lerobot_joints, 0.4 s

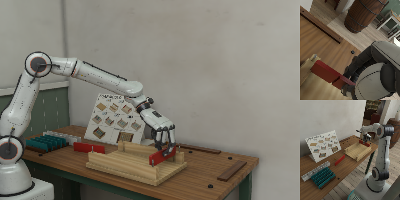R joints 38 16 99 -57 56 61, 492 -466 107, -1 -3 -100, 0 -100 3, 6, tips 22 53 176, 33 80 178, 9 80 178, -14 61 80, -31 59 72. Torso joints 400. Base. Camera -674 -1200 558, 81 56 -16, 56 -83 -2
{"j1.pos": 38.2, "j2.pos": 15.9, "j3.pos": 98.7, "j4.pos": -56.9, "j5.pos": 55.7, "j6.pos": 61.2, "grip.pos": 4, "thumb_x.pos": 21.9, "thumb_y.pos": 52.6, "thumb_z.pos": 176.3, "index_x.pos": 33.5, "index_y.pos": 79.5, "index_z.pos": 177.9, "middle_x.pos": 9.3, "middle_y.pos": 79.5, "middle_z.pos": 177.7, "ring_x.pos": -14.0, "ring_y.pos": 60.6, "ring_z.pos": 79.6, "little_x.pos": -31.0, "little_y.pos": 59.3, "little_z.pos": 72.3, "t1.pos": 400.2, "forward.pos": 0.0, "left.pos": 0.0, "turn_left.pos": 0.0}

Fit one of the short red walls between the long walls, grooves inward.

{"j1.pos": 38.2, "j2.pos": 17.2, "j3.pos": 100.2, "j4.pos": -57.9, "j5.pos": 53.3, "j6.pos": 64.6, "grip.pos": 0, "thumb_x.pos": 26.6, "thumb_y.pos": 84.6, "thumb_z.pos": 163.3, "index_x.pos": 30.2, "index_y.pos": 63.4, "index_z.pos": 171.1, "middle_x.pos": 7.9, "middle_y.pos": 64.1, "middle_z.pos": 169.7, "ring_x.pos": -14.4, "ring_y.pos": 60.4, "ring_z.pos": 79.1, "little_x.pos": -30.4, "little_y.pos": 59.2, "little_z.pos": 72.3, "t1.pos": 400.3, "forward.pos": 0.0, "left.pos": 0.1, "turn_left.pos": 0.0}
